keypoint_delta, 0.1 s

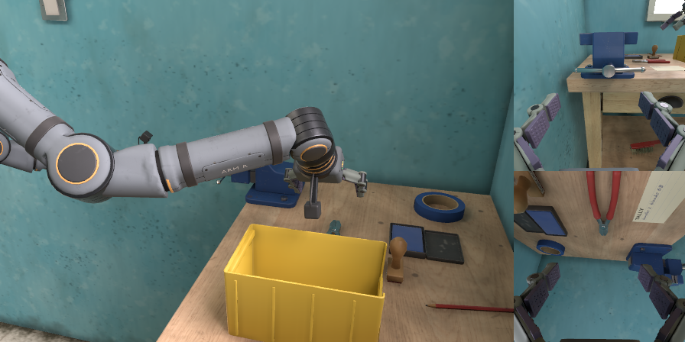R 138 391 812, 28 71 64, -94 9 32, 106. L -176 506 1191, 97 -3 -23, -23 0 -97, 106. Camera 541, 0 40 92, 100 0 0

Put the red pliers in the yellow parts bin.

R503530526500518472514497507 L500500500499499500500500500
